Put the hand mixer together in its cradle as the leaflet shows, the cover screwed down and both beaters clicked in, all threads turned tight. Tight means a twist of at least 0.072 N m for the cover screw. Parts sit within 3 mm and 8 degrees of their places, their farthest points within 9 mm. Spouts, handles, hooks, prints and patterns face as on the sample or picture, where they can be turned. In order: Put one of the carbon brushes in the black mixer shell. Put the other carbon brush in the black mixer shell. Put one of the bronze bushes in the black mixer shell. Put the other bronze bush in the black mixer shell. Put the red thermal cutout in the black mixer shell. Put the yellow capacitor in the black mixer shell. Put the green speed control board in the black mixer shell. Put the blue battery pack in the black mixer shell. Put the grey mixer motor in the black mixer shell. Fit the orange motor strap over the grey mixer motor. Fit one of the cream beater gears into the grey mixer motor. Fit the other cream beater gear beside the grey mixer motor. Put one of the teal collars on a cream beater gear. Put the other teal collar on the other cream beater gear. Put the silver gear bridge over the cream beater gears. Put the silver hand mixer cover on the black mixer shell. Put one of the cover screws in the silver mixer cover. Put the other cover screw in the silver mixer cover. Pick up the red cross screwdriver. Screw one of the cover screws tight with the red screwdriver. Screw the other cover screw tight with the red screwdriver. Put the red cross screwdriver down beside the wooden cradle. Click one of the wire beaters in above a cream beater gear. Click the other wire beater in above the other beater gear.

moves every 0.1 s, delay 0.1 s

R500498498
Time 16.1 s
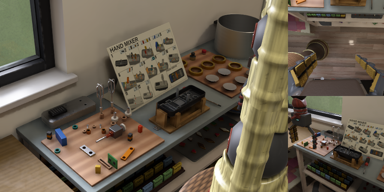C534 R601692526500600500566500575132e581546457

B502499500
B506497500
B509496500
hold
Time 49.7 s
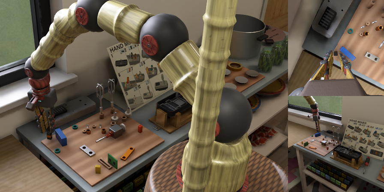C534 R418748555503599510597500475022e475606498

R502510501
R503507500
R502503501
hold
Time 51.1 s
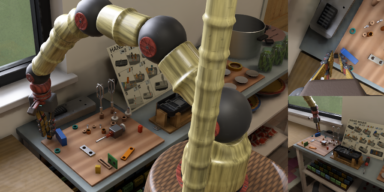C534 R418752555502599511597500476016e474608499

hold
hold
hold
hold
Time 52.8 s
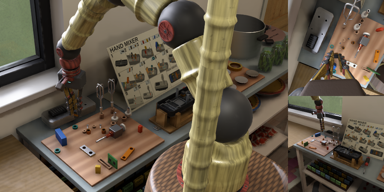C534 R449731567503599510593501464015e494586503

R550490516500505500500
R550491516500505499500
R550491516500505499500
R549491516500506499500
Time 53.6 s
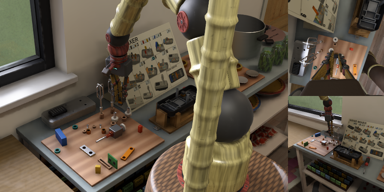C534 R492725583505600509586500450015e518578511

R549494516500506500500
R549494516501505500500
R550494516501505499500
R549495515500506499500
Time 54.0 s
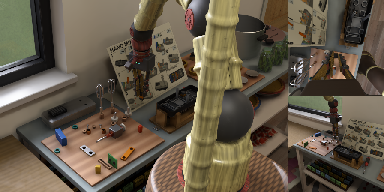C534 R513724591505600508582501443015e530578515

R549495515500506499500
R549496515500505499500
R549496516500505499500
R549496516500506500500
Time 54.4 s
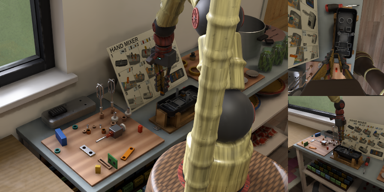C534 R534723598506600507577500436015e541579519

R549496516501506500500
R546497514501505499500
R540500512500504499500
R529505509500503499500
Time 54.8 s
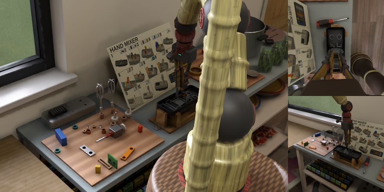C534 R554723606506600506572500430015e551583523

R519509506501502499500
R511514502
R505516500501501500500
R502515499
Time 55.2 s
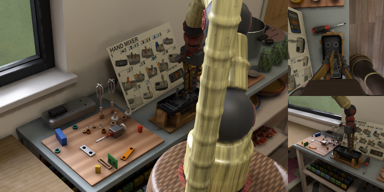C534 R559729608507600507570500429015e554588526

R501512499
R501506499
hold
hold
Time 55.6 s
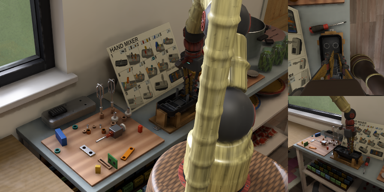C534 R560733608507600507570500428015e555591527

hold
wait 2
R499498498
R498498497
hold
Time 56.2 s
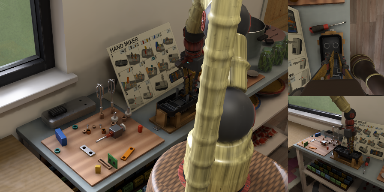C534 R559733608507600507570500428015e554590527

hold
hold
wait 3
R500501499500499500500
R499504499
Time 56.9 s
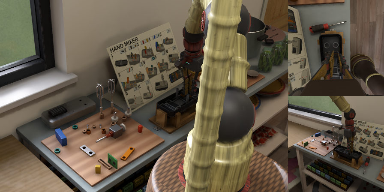C534 R559733608507600507570500429015e554591527

R499506499
R500506499
R500506498
R500506498
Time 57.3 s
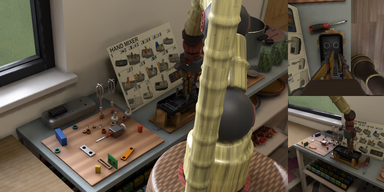C534 R559736608507600507570500429015e554593528

hold
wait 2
R500499498500500500510
R500498498500500500506
hold
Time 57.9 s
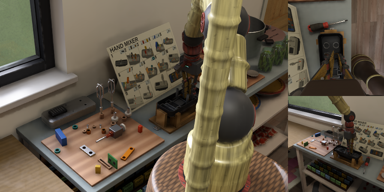C534 R559737608507600507570500429015e554594528

R500497498
hold
hold
hold
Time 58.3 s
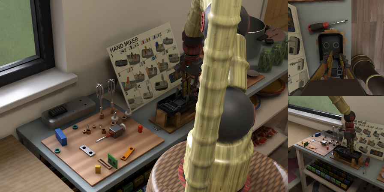C534 R559737608507600507570500429022e554593528

hold
R500491499
R499482498
R492473496501497500500
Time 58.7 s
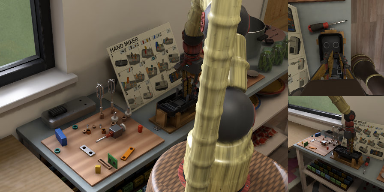C534 R559734608507600507570500429021e554591527

R483471491501493499500
R469478486501489499500
R458491481500485499500
R453499479500483499500
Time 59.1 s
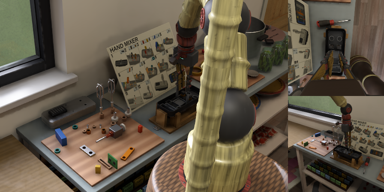C534 R547726602507599509581500441021e547582521

R453501480501482500500
R453502479501482500500
R453501479501483500500
R453501479501483500500
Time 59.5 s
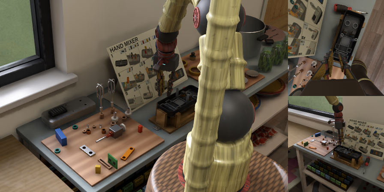C534 R529727595506599512592500461021e539579518

R453503478501483500500
R453504479502482500500
R453505479501482501500
R453506479501483501500
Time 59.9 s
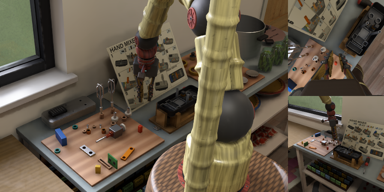C534 R506729584502599515599500490021e526578512

R453506480501483501500
R453506479501483500500
R453507479502483501500
R453508479502482501500
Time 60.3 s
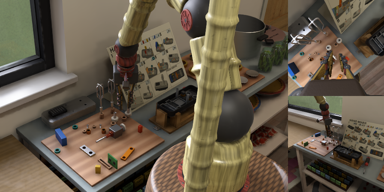C534 R486733576498598518599500515021e515579508

R453509479501482501500
R453509479501483501500
R455509480501484501500
R462510483501486501500
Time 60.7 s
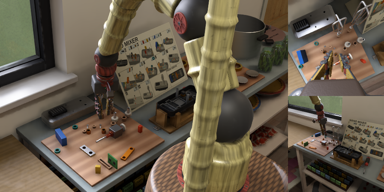C534 R465737567493598518592499540021e504582505

R472512487501489501500
R485513492500494501500
R495512496500498501500
R500507499
